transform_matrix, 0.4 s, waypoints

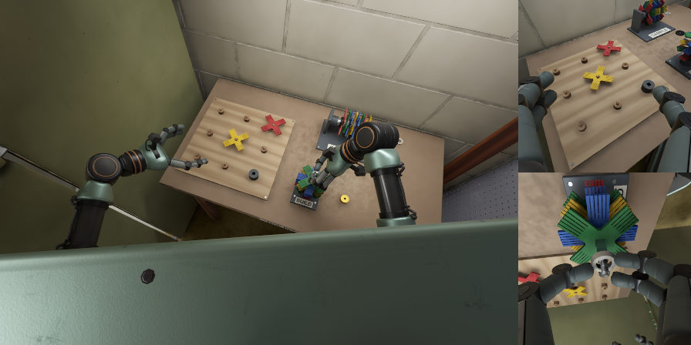R 396 -195 141, 5 39 -92, -92 37 11, 18, tips 0 -20 130, 12 18 131, -12 14 130. L 491 175 199, 53 -71 -47, -83 -56 -9, 113, tips 0 66 146, 12 -65 147, -12 -64 146. Base. Head -4 66. Camera 112 -4 809, 41 -3 -91, -7 -100 0
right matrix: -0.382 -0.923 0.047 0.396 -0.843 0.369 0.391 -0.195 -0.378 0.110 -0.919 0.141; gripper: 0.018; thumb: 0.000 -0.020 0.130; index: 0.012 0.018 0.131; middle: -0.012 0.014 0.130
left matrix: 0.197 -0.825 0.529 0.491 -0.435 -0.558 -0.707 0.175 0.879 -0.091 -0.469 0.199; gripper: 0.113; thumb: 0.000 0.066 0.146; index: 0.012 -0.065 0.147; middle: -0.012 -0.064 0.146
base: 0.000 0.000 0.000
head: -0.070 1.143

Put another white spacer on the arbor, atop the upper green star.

right matrix: -0.383 -0.923 0.049 0.396 -0.843 0.371 0.389 -0.194 -0.377 0.108 -0.920 0.117; gripper: 0.004; thumb: 0.000 -0.017 0.129; index: 0.012 0.014 0.130; middle: -0.012 0.013 0.130
left matrix: 0.198 -0.825 0.529 0.491 -0.434 -0.558 -0.707 0.175 0.879 -0.090 -0.469 0.199; thumb: 0.000 0.066 0.145; index: 0.012 -0.064 0.147; middle: -0.012 -0.065 0.146
head: -0.067 1.143
